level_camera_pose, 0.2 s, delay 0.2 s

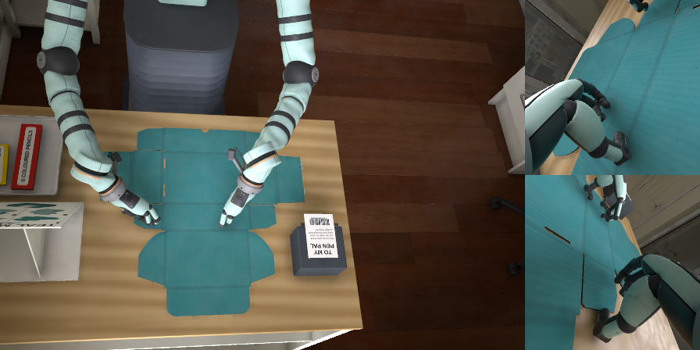R -66 1218 421, 13 97 -18, 88 -20 -43, 27, tips 11 12 91, 13 66 91, 5 37 62. L 153 1222 451, 1 100 0, 44 0 90, 25, tips 11 -14 90, 13 -65 90, 5 -37 62. Base. Camera 1221, 18 89 42, 98 -19 0
R483805355513597482588480457027t500500500i500500500m500500500 L538805363501600500544500590025t500500500i500500500m500500500 B500500500

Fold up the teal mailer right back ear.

R485805355514597482588479457025t507502499i500501501 L537808362501600500544500590027t505501501i499497503
